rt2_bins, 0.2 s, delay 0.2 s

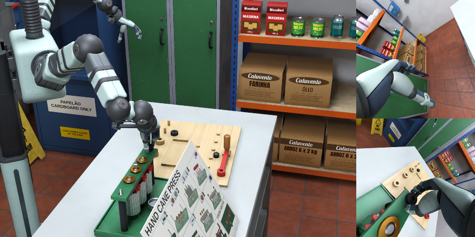R 313 -541 164, 1 0 -100, 54 84 0, 28, tips 13 19 104, 20 60 106, 6 60 106, -8 33 56. L 490 274 246, 0 0 -100, -100 0 0, 81, tips 13 10 103, 18 -89 104, 3 -89 105, -11 -90 102. Base. Camera -88 -1901 1013, 31 83 -47, 93 -36 -3

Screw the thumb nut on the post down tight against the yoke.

0 129 129 128 128 128 95 227 130 141 124 127 120 126 127 121 125 128 129 126 128 128 128 128 128 128 0 128 128 128 128 128 128 128 128 128 128 128 128 128 128 128
